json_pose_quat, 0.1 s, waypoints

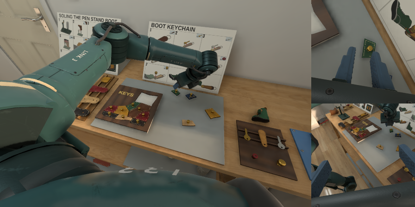R 300 -248 373, 20 91 -36, 98 -20 3, 110. L 579 220 85, 22 50 -84, 91 -42 0, 25. Base. Head 32 47. Camera 97 42 504, 58 36 -73, 53 -85 0
{"right": {"position": [0.300, -0.248, 0.373], "rotation": [0.348, -0.634, -0.527, -0.446], "gripper": 0.110}, "left": {"position": [0.579, 0.220, 0.085], "rotation": [0.156, -0.807, -0.517, -0.239], "gripper": 0.025}, "base": [0.000, 0.000, 0.000], "head": [0.561, 0.823]}

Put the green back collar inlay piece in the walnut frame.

{"right": {"position": [0.300, -0.248, 0.372]}, "left": {"position": [0.598, 0.214, 0.071], "rotation": [0.153, -0.803, -0.524, -0.238]}, "head": [0.552, 0.820]}
